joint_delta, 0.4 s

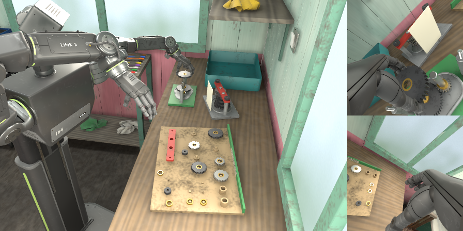R joints 152 18 -114 109 109 -69 83, 424 8 416, 0 0 -100, 100 0 0, 81, tips 13 -10 103, 18 89 104, 3 90 105, -11 90 102, -24 88 86. L joints 99 115 -103 61 115 -55 -44, 214 771 139, 1 -1 -100, -94 -33 0, 68, tips 13 2 105, 20 -79 105, 5 -79 106, -9 -36 47, -18 -35 43. Torso joints 753. Base. Camera 836 -567 883, -38 73 -57, 89 46 0

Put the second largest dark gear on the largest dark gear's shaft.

R500501500501500500500500 L516487482457513494466486t502457495i498526498m500521497r500501501l500500500 B500500500
